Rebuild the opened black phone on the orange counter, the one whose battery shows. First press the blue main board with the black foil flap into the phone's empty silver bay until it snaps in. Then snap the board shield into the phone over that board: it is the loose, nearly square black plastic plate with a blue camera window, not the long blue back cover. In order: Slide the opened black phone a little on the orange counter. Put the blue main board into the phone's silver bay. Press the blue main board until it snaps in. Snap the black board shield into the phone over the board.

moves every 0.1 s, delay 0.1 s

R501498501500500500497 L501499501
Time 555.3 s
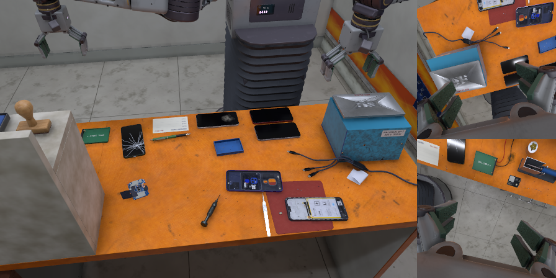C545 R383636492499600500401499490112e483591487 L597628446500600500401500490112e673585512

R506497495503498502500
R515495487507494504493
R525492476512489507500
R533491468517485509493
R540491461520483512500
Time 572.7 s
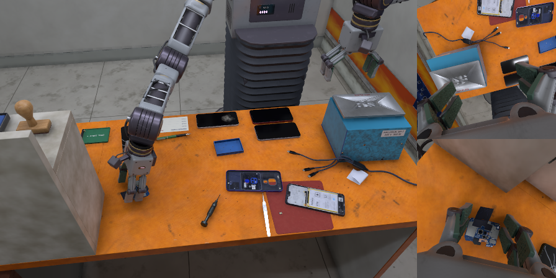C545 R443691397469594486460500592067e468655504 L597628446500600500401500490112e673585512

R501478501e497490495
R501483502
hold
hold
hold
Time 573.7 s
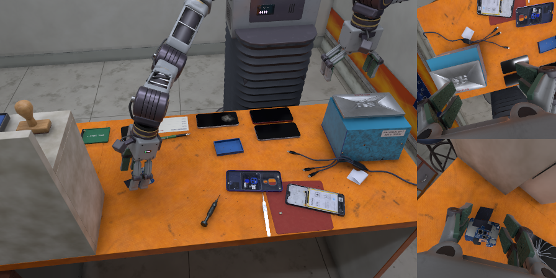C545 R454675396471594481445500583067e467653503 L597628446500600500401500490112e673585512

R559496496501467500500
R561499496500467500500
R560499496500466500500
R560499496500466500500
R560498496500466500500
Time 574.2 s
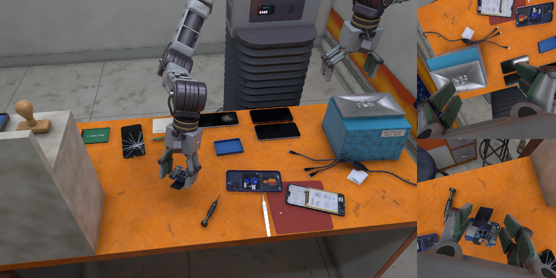C545 R486674393487594468407499536067e473657504 L597628446500600500401500490112e673585512

R559498496500466499500
R560498497500466499500
R559498497500467500500
R560499497500467500500
R559499496500466500500
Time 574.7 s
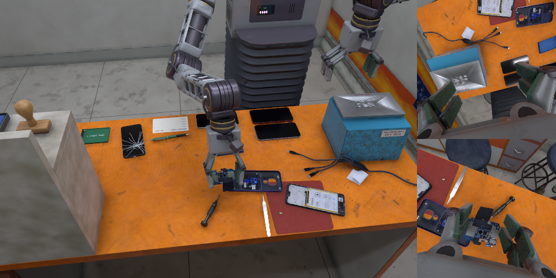C545 R517674391508594467403500475067e481656500 L597628446500600500401500490112e673585512

R559499497500466500500
R559498497500467500500
R558498497500467500500
R558498497500466500500
R557499498499467500500
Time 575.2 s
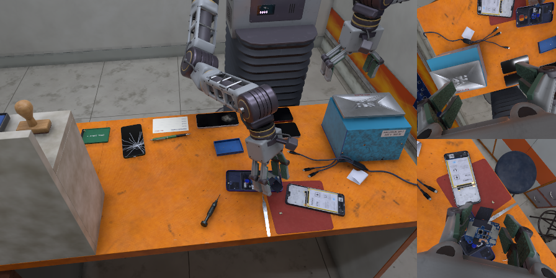C545 R549675389526594479437500422067e497646492 L597628446500600500401500490112e673585512

R550503499499474500500
R541507499499482500500
R534510499500487499500
R527513499500492500500
R518514500
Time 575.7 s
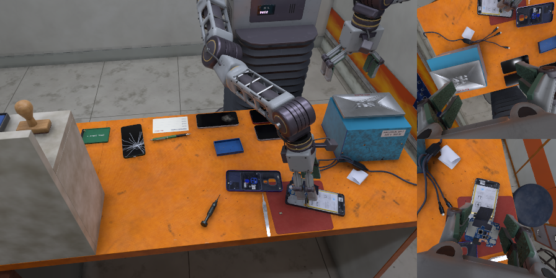C545 R572680388532594489467500406067e515634488 L597628446500600500401500490112e673585512

R508509501
R501502502
hold
hold
hold
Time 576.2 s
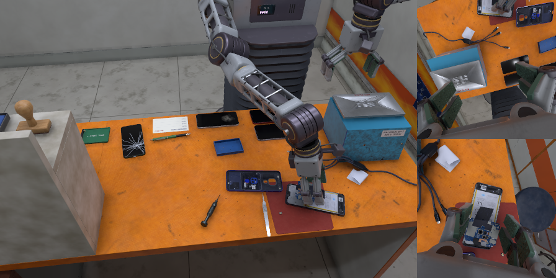C545 R573682388531594489466500406067e517633488 L597628446500600500401500490112e673585512

hold
R498498503
R497498503
hold
hold
hold
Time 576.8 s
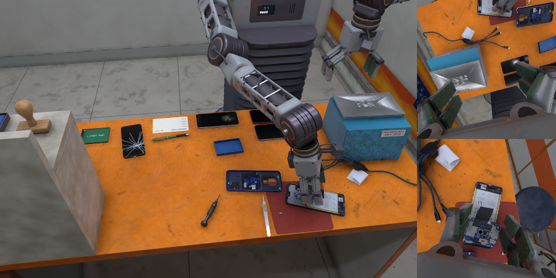C545 R573682388531594489466500406067e516634488 L597628446500600500401500490112e673585512

R492505507499500499500
R486512510
R487514508
R495508504
R500503503
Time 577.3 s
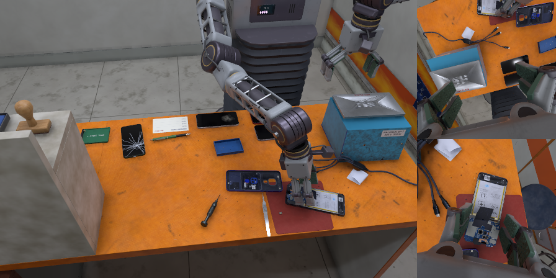C545 R569688390532594488466500406067e511642490 L597628446500600500401500490112e673585512

R500501502500500500500
hold
R499498502
hold
hold
R500499501
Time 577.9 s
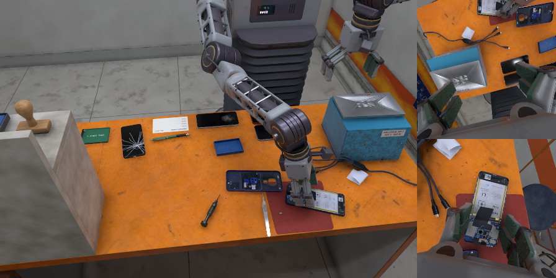C545 R569688390532594488466500406067e511642490 L597628446500600500401500490112e673585512

R500500501
R500501501
R499501502500500500510
R499500502500500500509
hold
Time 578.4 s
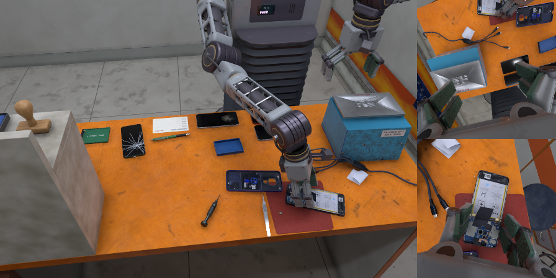C545 R569689390532594488466500406070e511642490 L597628446500600500401500490112e673585512

hold
R500497502
R500493502
R499489502
R499490502
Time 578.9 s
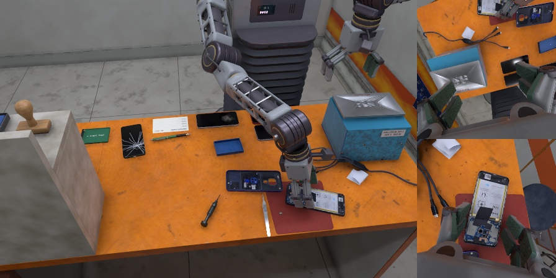C545 R569687390532594488466500406076e511641490 L597628446500600500401500490112e673585512

hold
hold
R500498501500500500460
R500498501500500500460
R499498502500500500460
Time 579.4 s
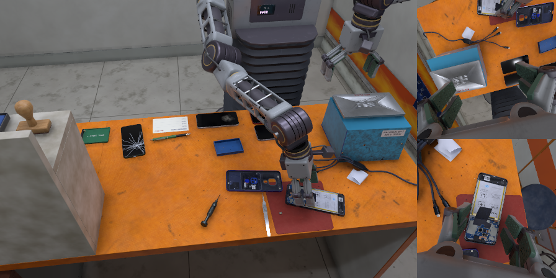C545 R569686390532594488466500406058e511641490 L597628446500600500401500490112e673585512

R499498503500500500460
R499498502500500500462
hold
hold
hold
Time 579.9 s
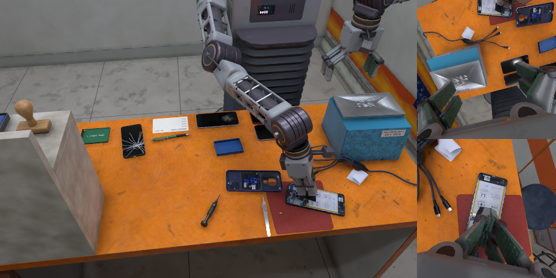C545 R569686390532594489466500406000e511641490 L597628446500600500401500490112e673585512

R499499502
R499503503
R499507504
R499507503
R499505502
R499505502
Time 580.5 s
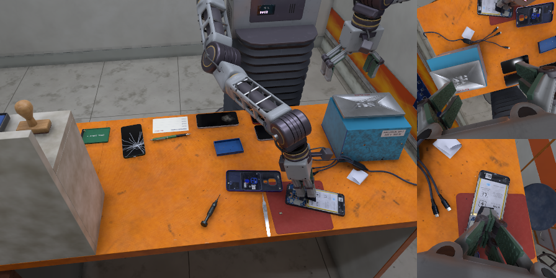C545 R569689390532594488466500406000e511642490 L597628446500600500401500490112e673585512

R499507502
R499509502
R499511502
R499513502
R499515502
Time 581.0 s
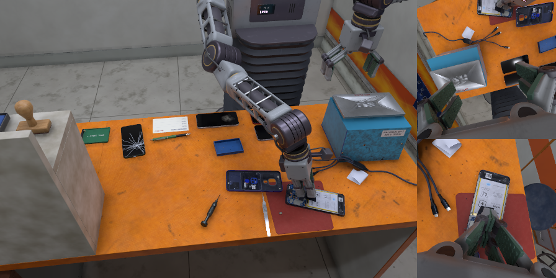C545 R569689390532594488466499406000e512642490 L597628446500600500401500490112e673585512

hold
hold
R499505502
R498494502
R496479503
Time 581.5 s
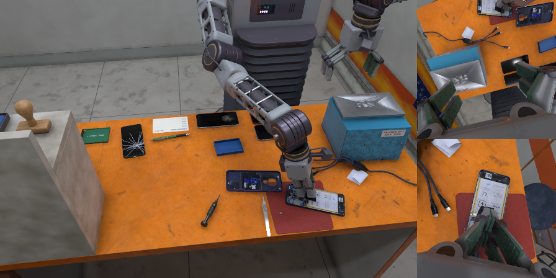C545 R569689390532594488466500406000e511642490 L597628446500600500401500490112e673586512

R493466505500502499507
R489465507499513499500
R485474507500525500507
R485485506501532500500e493517508
R485493505501537499500e498519509
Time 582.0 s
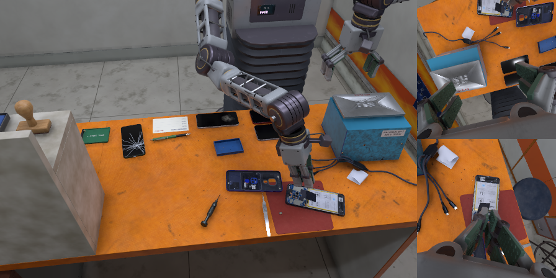C545 R564676392528594481444500417006e504648492 L597628446500600500401500490112e673585512

R485499506501540499504
R484499506501540500500
R484499506500541500504
R484499507500542500500
R484499507501543500504
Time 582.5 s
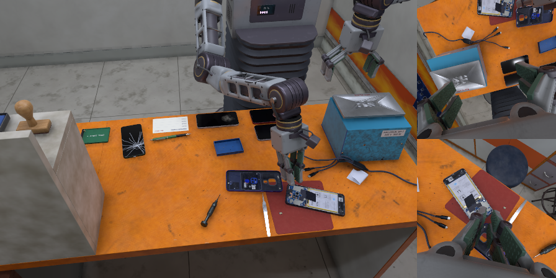C545 R555675395509594467403501476015e504656497 L597628446500600500401500490112e673585512

R484498507501544500500
R484499507501544500504
R484500508500543500500
R484499508500543500503
R484499508500543500500
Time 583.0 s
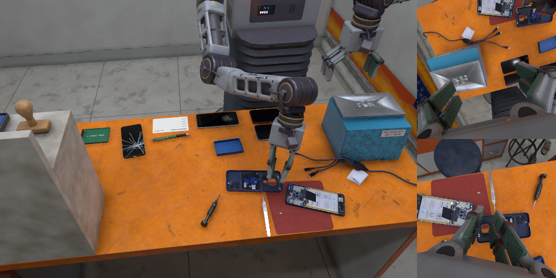C545 R547675398483594471415501553025e511656498 L597628446500600500401500490112e673585512

R484499507501543500504
R484499508501543500500
R485499508500539500504
R487499507500528500500
R489500506500519500500
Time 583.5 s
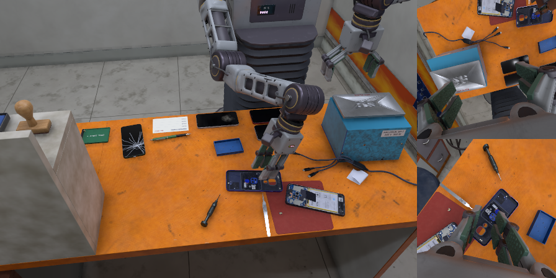C545 R538676402468594493477500597034e518650495 L597628446500600500401500490112e673585512

R489501506500516500500
R489501505500516500500
R487503506500512501500e512500503
R482506508500506501500e514510509
R484508509e508512509
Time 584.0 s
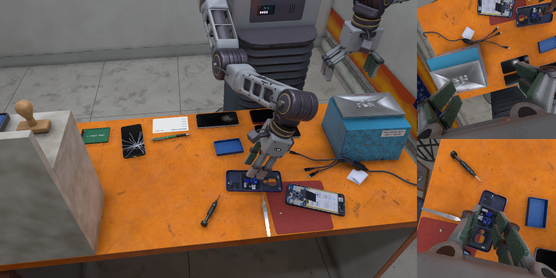C545 R532677404467594500500499600034e522652497 L597628446500600500401500490112e673585512

R490504505e502505504
hold
hold
hold
hold
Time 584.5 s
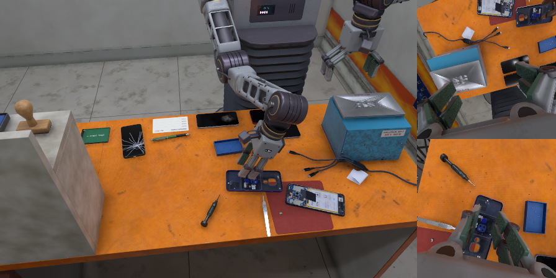C545 R529679405466594501500499600034e522654498 L597628446500600500401500490112e673585512

hold
R500498501
R500498500
hold
hold
hold
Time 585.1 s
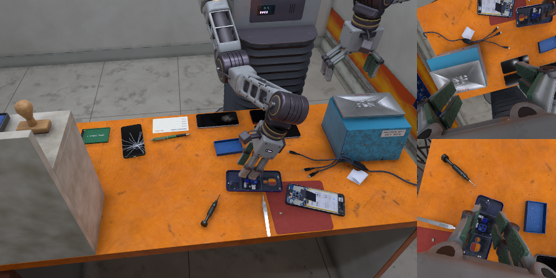C545 R529679405466594501500499600034e522653498 L597628446500600500401500490112e673585512

R501512502499502500500
R502524503499504500500
R502524503
R501513501
R500508501
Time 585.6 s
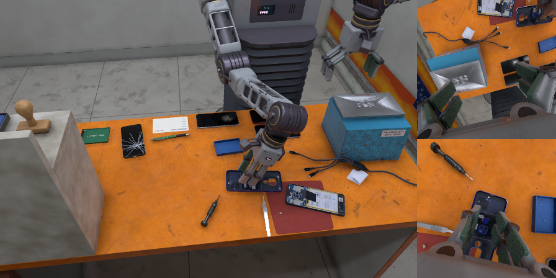C545 R530688405466594501503500600034e523656500 L597628446500600500401500490112e673585512

R499506501
R499503501
hold
hold
R499500501500500500490
R499500501500500500490
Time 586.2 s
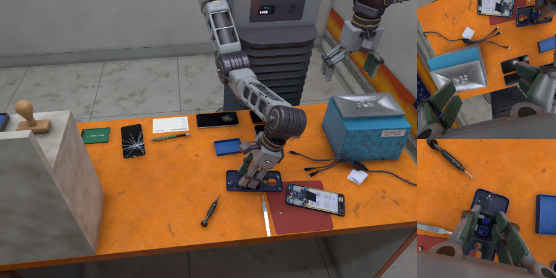C545 R530690405466594501503500600034e523656500 L597628446500600500401500490112e673585512

R499500501500500500490
R499500502500500500492
hold
hold
hold
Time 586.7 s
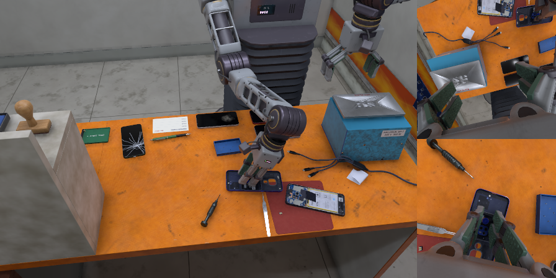C545 R530690405466594501503500600021e523656500 L597628446500600500401500490112e673585512

R499496502
R499490502
R500482501
R500478501
R500484501
hold
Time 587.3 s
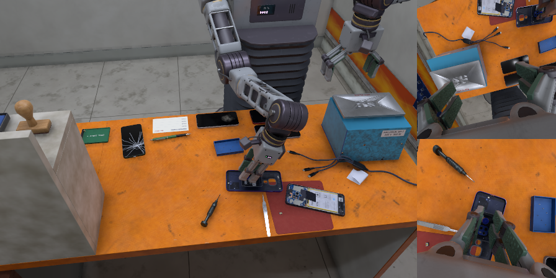C545 R530683405466594501503500600021e523654499 L597628446500600500401500490112e673585512

hold
hold
R503483500
R508469498500496500500e512482494
R514471496500481500500e513490499
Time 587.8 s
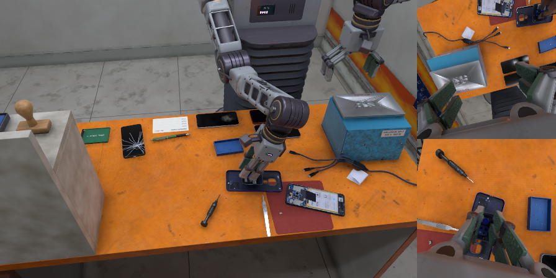C545 R531679405466594501503500600021e525651498 L597628446500600500401500490112e673585512

R517485494500465501500
R517494494500457501500
R516497493500456501500
R516499493500456500500
R517499494500456500500
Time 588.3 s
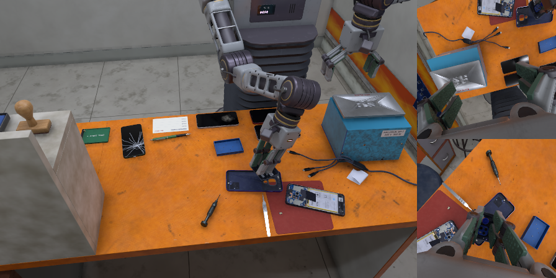C545 R540673401472594480440499580021e524657501 L597628446500600500401500490112e673585512

R517498494500455500500
R517499494500455500500
R517499494500456500500
R517499495499456500500
R517498495499456500500
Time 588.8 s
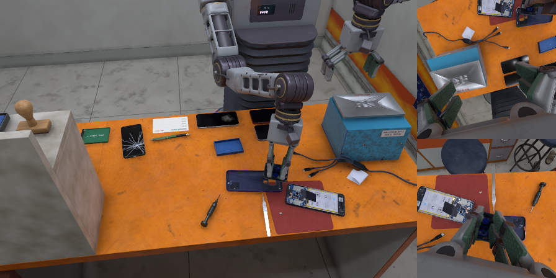C545 R549673397496594466401499511021e518661502 L597628446500600500401500490112e673585512

R517498494500456500500
R517498494500456500500
R516499495500456500500
R516498495500456500500
R516498495500458500500
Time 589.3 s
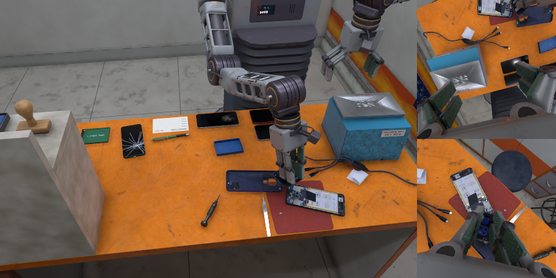C545 R559673394522594474424499435021e514654497 L597628446500600500401500490112e673585512

R516502496500465500500
R517506495500473500500
R518508494500477500500
R518511495499485500500
R516514495499494500500
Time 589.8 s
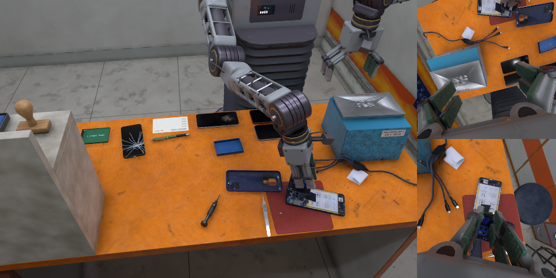C545 R568677390533594490470500405021e518640491 L597628446500600500401500490112e673585512

R511511497
R504503500
hold
hold
hold
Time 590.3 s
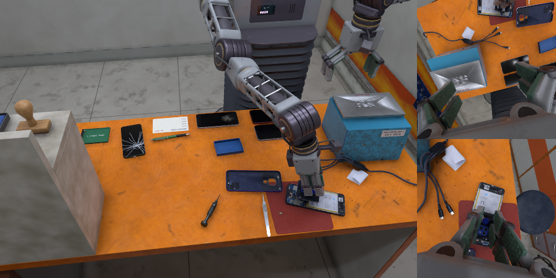C545 R572681389533594490472500404021e520637490 L597628446500600500401500490112e673585512

hold
hold
R499497503
hold
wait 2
R490507506500499500500
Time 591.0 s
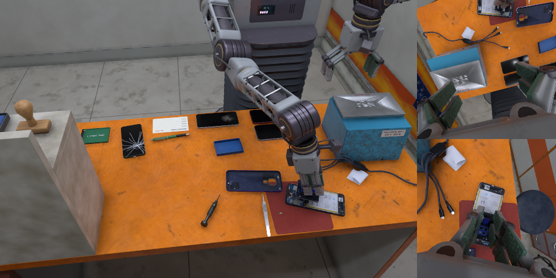C545 R572681389533594490472500404021e520638490 L597628446500600500401500490112e673585512

R483515509500498500500
R485517508
R494510504
R499504502
hold
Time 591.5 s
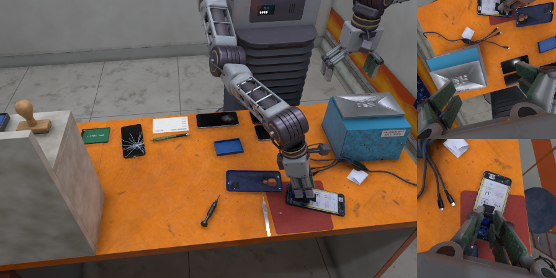C545 R567687391533594491473500404021e517644492 L597628446500600500401500490112e673585512

R500498502500499500500
hold
R499498502500500500500
hold
R499499501
R499501500500501500500
